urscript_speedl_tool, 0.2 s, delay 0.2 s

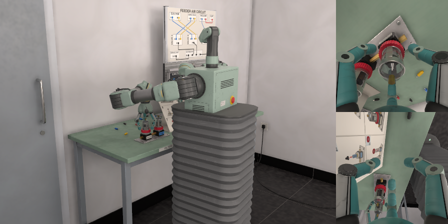R 108 458 2099, 0 100 0, 40 0 -92, 53, tips 0 -34 147, 30 17 147, -30 17 146. L -138 544 1891, 0 100 0, -78 0 -63, 69, tips 0 43 146, 36 -21 146, -37 -21 147. Base. Camera 632, 0 23 97, 100 0 0

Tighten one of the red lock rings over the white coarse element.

speedl(in_tool([0.000, 0.000, 0.000, 0.00, 0.00, 0.00]), a=5) # right
rq_move(160) # right
set_thumb([0.000, 0.000, 0.000]) # right
set_index([0.000, 0.000, 0.000]) # right
set_middle([0.000, 0.000, 0.000]) # right
speedl(in_tool([-0.003, -0.002, 0.018, -0.01, 0.01, -0.45]), a=5) # left
rq_move(160) # left
set_thumb([0.000, -0.049, 0.005]) # left
set_index([-0.044, 0.023, 0.005]) # left
set_middle([0.044, 0.026, 0.002]) # left
set_base([0.000, 0.000, 0.00])
